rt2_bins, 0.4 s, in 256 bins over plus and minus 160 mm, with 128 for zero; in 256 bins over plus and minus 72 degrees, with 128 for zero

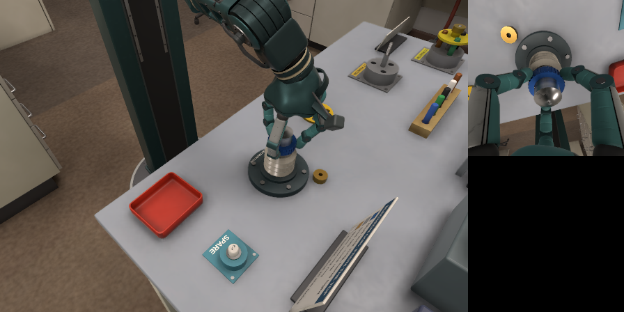R 558 -39 95, -5 -6 -100, -61 -79 8, 47, tips 0 -31 152, 27 16 152, -29 17 152. Base. Camera 831 -360 516, -53 40 -74, 62 79 -2

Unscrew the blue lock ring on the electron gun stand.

0 128 128 129 129 128 208 200 128 128 128 128 128 128 128 128 128 128 128 128
